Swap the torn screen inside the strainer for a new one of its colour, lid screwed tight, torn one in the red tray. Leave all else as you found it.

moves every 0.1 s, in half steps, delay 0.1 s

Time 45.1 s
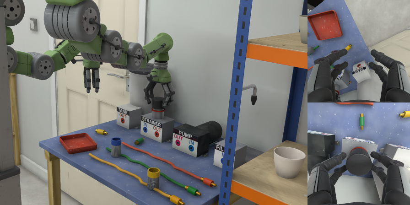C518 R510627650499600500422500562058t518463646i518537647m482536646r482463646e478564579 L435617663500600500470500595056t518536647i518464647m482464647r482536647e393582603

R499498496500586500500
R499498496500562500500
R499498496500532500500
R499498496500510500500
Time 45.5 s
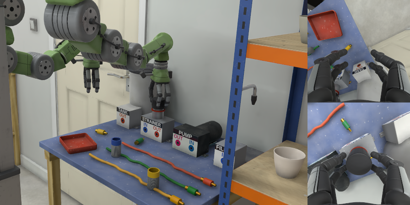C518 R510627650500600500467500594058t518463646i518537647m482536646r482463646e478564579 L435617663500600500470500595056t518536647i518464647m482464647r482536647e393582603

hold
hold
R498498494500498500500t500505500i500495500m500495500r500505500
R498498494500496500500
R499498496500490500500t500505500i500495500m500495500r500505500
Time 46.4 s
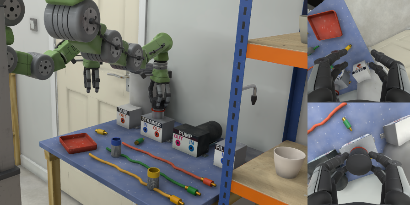C518 R510626650500600500456500590047t518469647i518532647m482531647r482469647e478564580 L435617663500600500470500595056t518536647i518464647m482464647r482536647e393582603

R499498496500402500500t500513497i500482496m500482496r500517496
R499498496500392500500t500521494i500471491m500471491r500527491
R499496496500388500500t500521493i500469489m500469489r500529489
R498496494500388500500r500529489
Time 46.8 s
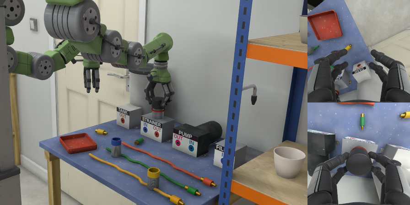C518 R510627651500600500410500543044t518471646i518530646m482529646r482471646e478563580 L435617663500600500470500595056t518536647i518464647m482464647r482536647e393582603

R498496494500388500500
R499496493500388500500
R499496493502388499500
R499496493502388499500
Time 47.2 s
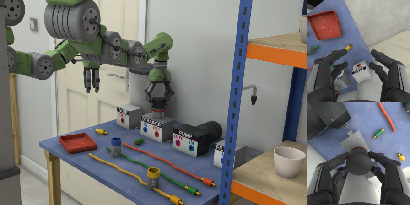C518 R510626651500600499407499462043t519471646i518530646m482529646r482472646e478562580 L435617663500600500470500595056t518536647i518464647m482464647r482536647e393582603

R501496494500388500500
R501496494500388500500
R501496494500388500500
R501496494500390500500
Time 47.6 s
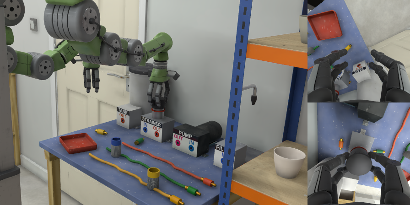C518 R509626651500600500466500406043t519471646i518530646m482529646r482472646e478561580 L435617663500600500470500595056t518536647i518464647m482464647r482536647e393582603

R501496494500388500500
R503496495500388500500
R502494496500388500500
R502494496500388500500
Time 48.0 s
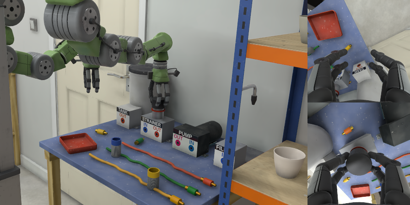C518 R509626650500600499546499411043t519471646i518530646m482529646r482472646e478558580 L435617663500600500470500595056t518536647i518464647m482464647r482536647e393582603

R502494496501388502500
R502492496501390502500
R502492496502392499500
R502492496502410499500
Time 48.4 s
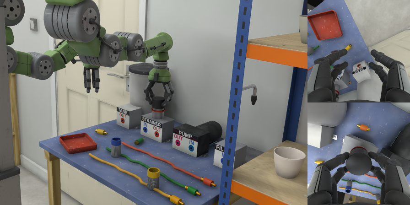C518 R509626650500600500597500474043t519471646i518530646m482529646r482472646e478555580 L435617663500600500470500595056t518536647i518464647m482464647r482536647e393582603

R499492496500436500500
R500494497500466500500
R499498496
hold
